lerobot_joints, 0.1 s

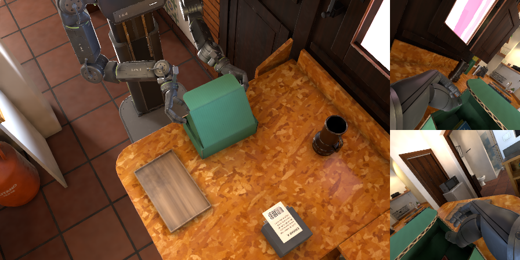R joints 9 8 -52 105 -59 -70 151, 508 -7 131, 86 44 -26, 46 -89 0, 19, tips 13 24 104, 19 55 106, 5 55 106, -10 51 101, -23 55 92. L joints -14 7 -9 119 -45 -38 130, 506 216 135, 91 -35 -24, -36 -93 -1, 0, tips 12 -33 105, 18 -46 106, 3 -45 105, -10 -45 101, -23 -45 91. Torso joints 865. Base. Camera 1149 -222 1307, -43 17 -89, 44 90 -5
{"right_j1.pos": 9.0, "right_j2.pos": 8.3, "right_j3.pos": -52.0, "right_j4.pos": 105.0, "right_j5.pos": -58.9, "right_j6.pos": -69.8, "right_j7.pos": 150.8, "right_grip.pos": 23, "right_thumb_x.pos": 13.4, "right_thumb_y.pos": 23.9, "right_thumb_z.pos": 104.2, "right_index_x.pos": 19.1, "right_index_y.pos": 55.3, "right_index_z.pos": 105.8, "right_middle_x.pos": 5.4, "right_middle_y.pos": 54.7, "right_middle_z.pos": 106.4, "right_ring_x.pos": -10.1, "right_ring_y.pos": 50.9, "right_ring_z.pos": 101.4, "right_little_x.pos": -22.7, "right_little_y.pos": 54.6, "right_little_z.pos": 91.6, "left_j1.pos": -13.9, "left_j2.pos": 7.3, "left_j3.pos": -9.2, "left_j4.pos": 119.3, "left_j5.pos": -45.2, "left_j6.pos": -38.2, "left_j7.pos": 130.3, "left_grip.pos": 0, "left_thumb_x.pos": 11.7, "left_thumb_y.pos": -33.0, "left_thumb_z.pos": 104.5, "left_index_x.pos": 17.5, "left_index_y.pos": -45.8, "left_index_z.pos": 105.5, "left_middle_x.pos": 2.9, "left_middle_y.pos": -44.7, "left_middle_z.pos": 104.9, "left_ring_x.pos": -10.3, "left_ring_y.pos": -45.4, "left_ring_z.pos": 101.2, "left_little_x.pos": -22.7, "left_little_y.pos": -45.2, "left_little_z.pos": 91.5, "t1.pos": 864.9, "forward.pos": 0.0, "left.pos": 0.0, "turn_left.pos": 0.0}

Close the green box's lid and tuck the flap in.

{"right_j1.pos": 3.4, "right_j2.pos": 14.1, "right_j3.pos": -51.4, "right_j4.pos": 117.2, "right_j5.pos": -58.8, "right_j6.pos": -70.2, "right_j7.pos": 143.0, "right_grip.pos": 60, "right_thumb_x.pos": 12.4, "right_thumb_y.pos": 5.9, "right_thumb_z.pos": 104.2, "right_index_x.pos": 18.1, "right_index_y.pos": 71.3, "right_index_z.pos": 104.7, "right_middle_x.pos": 4.4, "right_middle_y.pos": 69.7, "right_middle_z.pos": 105.4, "right_ring_x.pos": -10.1, "right_ring_y.pos": 69.9, "right_ring_z.pos": 102.4, "right_little_x.pos": -23.7, "right_little_y.pos": 72.5, "right_little_z.pos": 91.6, "left_j1.pos": -13.5, "left_j2.pos": 8.6, "left_j3.pos": -10.2, "left_j4.pos": 119.0, "left_j5.pos": -46.3, "left_j6.pos": -39.7, "left_j7.pos": 132.5, "left_grip.pos": 0, "left_thumb_x.pos": 12.1, "left_thumb_y.pos": -46.3, "left_thumb_z.pos": 99.7, "left_index_x.pos": 16.8, "left_index_y.pos": -37.7, "left_index_z.pos": 102.1, "left_middle_x.pos": 3.5, "left_middle_y.pos": -38.6, "left_middle_z.pos": 101.6, "left_ring_x.pos": -10.3, "left_ring_y.pos": -46.2, "left_ring_z.pos": 102.0, "left_little_x.pos": -22.7, "left_little_y.pos": -45.0, "left_little_z.pos": 91.0, "t1.pos": 864.7, "forward.pos": 0.0, "left.pos": 0.0, "turn_left.pos": 0.0}
